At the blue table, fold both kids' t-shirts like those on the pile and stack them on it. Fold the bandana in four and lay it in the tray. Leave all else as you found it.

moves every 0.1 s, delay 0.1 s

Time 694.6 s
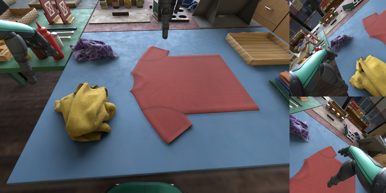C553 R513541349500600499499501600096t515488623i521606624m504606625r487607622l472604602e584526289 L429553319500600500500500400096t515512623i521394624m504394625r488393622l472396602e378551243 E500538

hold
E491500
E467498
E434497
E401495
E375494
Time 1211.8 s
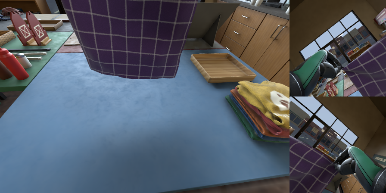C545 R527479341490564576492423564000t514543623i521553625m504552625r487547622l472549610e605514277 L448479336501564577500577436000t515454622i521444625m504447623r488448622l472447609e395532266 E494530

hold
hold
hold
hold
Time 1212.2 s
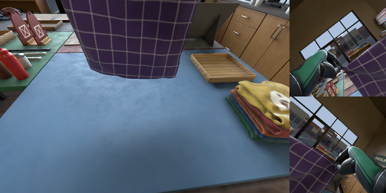C545 R527479341490564576492423564000t514543623i521553625m504552625r487547622l472549610e605514277 L448479336501564577500577436000t515454622i521444625m504447623r488448622l472447609e395532266 E494530

hold
hold
hold
hold
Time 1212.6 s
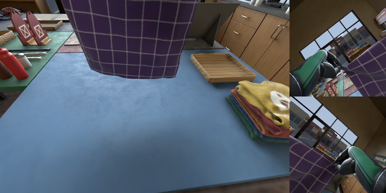C545 R527479341490564576492423564000t514543623i521553625m504552625r487547622l472549610e605514277 L448479336501564577500577436000t515454622i521444625m504447623r488448622l472447609e395532266 E494530

hold
hold
hold
hold
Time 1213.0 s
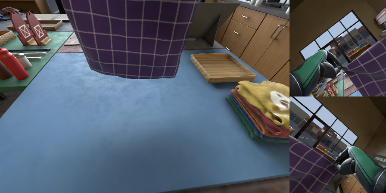C545 R527479341490564576492423564000t514543623i521553625m504552625r487547622l472549610e605514277 L448479336501564577500577436000t515454622i521444625m504447623r488448622l472447609e395532266 E494530

hold
hold
hold
hold
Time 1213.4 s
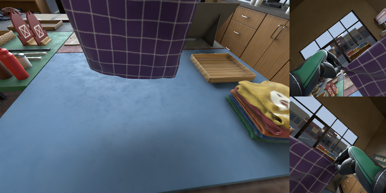C545 R527479341490564576492423564000t514543623i521553625m504552625r487547622l472549610e605514277 L448479336501564577500577436000t515454622i521444625m504447623r488448622l472447609e395532266 E494530

hold
hold
hold
hold
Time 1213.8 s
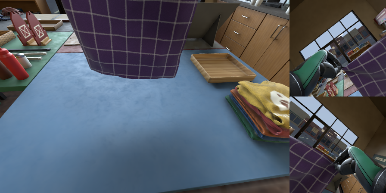C545 R527479341490564576492423564000t514543623i521553625m504552625r487547622l472549610e605514277 L448479336501564577500577436000t515454622i521444625m504447623r488448622l472447609e395532266 E494530

hold
hold
hold
hold
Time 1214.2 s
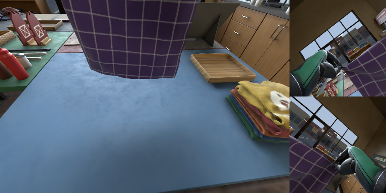C545 R527479341490564576492423564000t514543623i521553625m504552625r487547622l472549610e605514277 L448479336501564577500577436000t515454622i521444625m504447623r488448622l472447609e395532266 E494530

hold
R500500507 L500501506500499500500
R501501514501500500500 L501503513501498500500
R501503520 L501504519501497500500
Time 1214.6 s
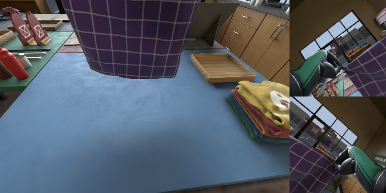C545 R527479342490564576492423564000t514543623i521553625m504552625r487547622l472549610e604515278 L448479337500564577500577436000t515454622i521444625m504447623r488448622l472447609e395532266 E494530

R501503523502499500500 L502505522501496500500
R501503526 L502506524502495500500
R502504528502500500500e498504503 L502507526502495500500
R502504531502500500500e496502504 L502509529502494500500
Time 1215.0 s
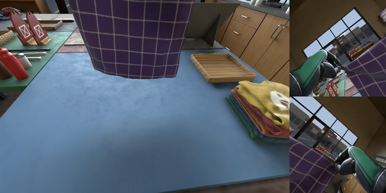C545 R527480352489563577491422562000t514543623i521553625m504552625r487547622l472549610e603517279 L449481346496563578504578437000t515454622i521444625m504447623r488448622l472447609e398533269 E494530

R501505532503500501500 L502509530503494501500
R501507534 L502511532502494501500
R501506535502499500500 L502510533502494500500
R502506535503499500500 L503511532502494500500e514501509
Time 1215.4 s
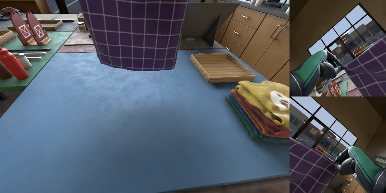C545 R527483367489561579492421560000t514543623i521553625m504552625r487547622l472549610e600519283 L449485361488561579509579440000t515454622i522444625m504447623r488448622l472447609e405534274 E494530

R502507534 L503511532503494500500e513500508
R501508533502500501500 L502511531503494500500
R501508533502500500500 L501512531502494501500
R501508532503500500500 L501512530502495501500
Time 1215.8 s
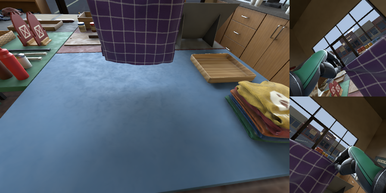C545 R528486381488559580492419558000t514543623i521553625m504552625r487547622l472549610e597521286 L449490373482559579514581443000t515454622i522444625m504447623r488448622l472447609e409534277 E494530

R501508530e489502507 L502512528502495500500
R500508527e489501506 L502512526502495500500
R501507523502500500500e490502506 L501511523501496501500
R500509520e491504506 L500512520501496500500
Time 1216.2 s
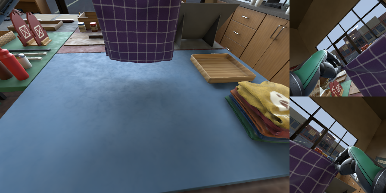C545 R528489394488557581492418556000t514543623i521553625m504552625r487547622l472549610e591523289 L450495386475557579517582446000t515454622i522444625m504447623r488448622l472447609e417535281 E494530

R500509518 L500512517501497500500
R500509516 L500511515501498500500
R499510513 L499511513501498500500
R499511511 L499513511500498500500
